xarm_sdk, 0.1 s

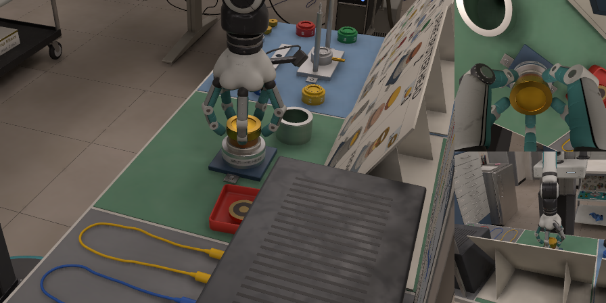R 621 100 80, 0 0 -100, -36 -93 0, 67, tips 0 -41 146, 39 -13 146, 24 34 146, -24 34 147, -39 -13 146. Base. Camera 902 -790 664, -27 78 -57, 95 33 -1
arm.set_servo_cartesian([621.2, 99.8, 80.1, 179.8, 0.2, -21.1])
arm.set_gripper_position(358)
arm.move_thumb(0.0, -41.2, 146.3)
arm.move_index(39.3, -12.7, 146.0)
arm.move_middle(24.2, 33.6, 146.4)
arm.move_ring(-24.0, 33.6, 146.8)
arm.move_little(-38.9, -13.1, 146.4)
base.move(0.0, 0.0, 0.0)

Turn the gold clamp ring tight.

arm.set_servo_cartesian([620.8, 99.2, 80.0, 179.8, 0.2, 4.9])
arm.set_gripper_position(365)
arm.move_thumb(0.0, -42.2, 146.3)
arm.move_index(39.1, -12.8, 146.2)
arm.move_middle(24.4, 34.0, 146.3)
arm.move_ring(-24.1, 34.0, 146.7)
arm.move_little(-39.8, -13.1, 146.4)
